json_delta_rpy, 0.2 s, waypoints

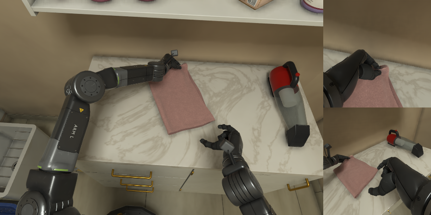R 548 82 1028, 4 74 -67, 100 -5 0, 47, tips 15 4 124, 15 89 125, 6 43 74, -10 40 66, -21 39 60. L 761 451 915, 68 -30 -67, -39 -92 2, 0, tips 13 -39 125, 16 -54 126, 6 -45 63, -10 -43 56, -22 -42 51. Camera 239 12 1631, 35 37 -86, 75 -66 2

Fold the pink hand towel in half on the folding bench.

{"right": {"position": {"x": 0.2, "y": 0.5, "z": -0.3}, "rotation": {"roll": -0.1, "pitch": 0.0, "yaw": 0.2}, "grip": 0.50, "thumb": {"thumb_x": 0.0, "thumb_y": 0.1, "thumb_z": 0.0}, "index": {"index_x": 0.3, "index_y": 0.7, "index_z": 0.4}, "middle": {"middle_x": 0.0, "middle_y": 0.0, "middle_z": 0.1}, "ring": {"ring_x": 0.0, "ring_y": 0.2, "ring_z": -0.8}, "little": {"little_x": 0.2, "little_y": -0.1, "little_z": 0.1}}, "left": {"position": {"x": 0.0, "y": 0.1, "z": -0.8}, "grip": 0.03, "thumb": {"thumb_x": 2.0, "thumb_y": 15.0, "thumb_z": -1.0}, "index": {"index_x": -1.0, "index_y": -14.0, "index_z": -1.0}, "middle": {"middle_x": 0.0, "middle_y": 1.0, "middle_z": 9.0}, "ring": {"ring_x": 0.0, "ring_y": 2.0, "ring_z": 8.0}, "little": {"little_x": 1.0, "little_y": 2.0, "little_z": 4.0}}}
